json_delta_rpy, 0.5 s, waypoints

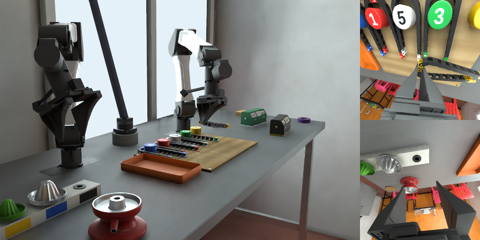R 262 -448 154, 48 7 -87, -16 99 -1, 75. L 257 155 89, 17 -25 -95, 16 96 -22, 9. Camera 1040 -1027 388, -59 78 -20, 80 60 1

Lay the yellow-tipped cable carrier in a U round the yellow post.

{"right": {"position": {"x": 0.1, "y": 0.0, "z": -0.1}}, "left": {"position": {"x": -94.8, "y": 24.5, "z": -10.8}, "rotation": {"roll": -2.8, "pitch": -0.6, "yaw": 14.0}, "grip": 0.00}}
